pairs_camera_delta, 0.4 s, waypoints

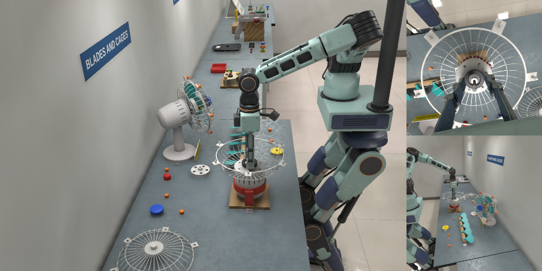R 159 78 1348, 6 89 45, -3 46 -89, 51. Base. Camera 863, -6 -89 -46

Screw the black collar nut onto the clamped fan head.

position x=+0 y=+1 z=+5 rotation rx=+0.9 ry=+0.4 rz=-0.2 grip=+15 | base forward=+0 left=+0 turn_left=+0.0
